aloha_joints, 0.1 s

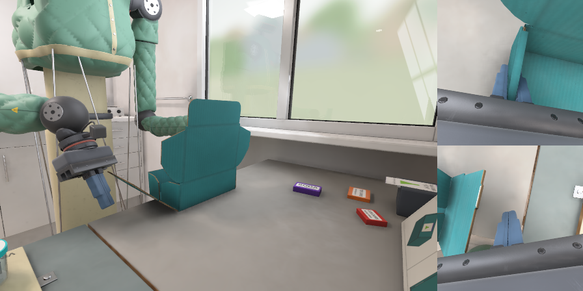R joints 4 37 -41 112 16 -62 24, 595 -181 800, 47 16 -87, 40 -92 4, 0. L joints -11 3 -7 107 -1 -63 6, 617 198 768, 54 -2 -84, -4 -100 0, 10. Torso joints 922. Base. Camera 1059 -353 1004, -64 75 -17, 76 65 2
[-0.188, 0.060, -0.124, 1.861, -0.022, -1.097, 0.106, 0.09, 0.065, 0.650, -0.707, 1.947, 0.278, -1.080, 0.425, 0.00, 0.922, 0.000, 0.000, 0.000]

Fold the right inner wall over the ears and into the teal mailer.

[-0.189, 0.059, -0.125, 1.859, -0.030, -1.088, 0.107, 0.00, 0.055, 0.633, -0.692, 1.949, 0.274, -1.076, 0.454, 0.04, 0.922, 0.000, 0.000, 0.000]
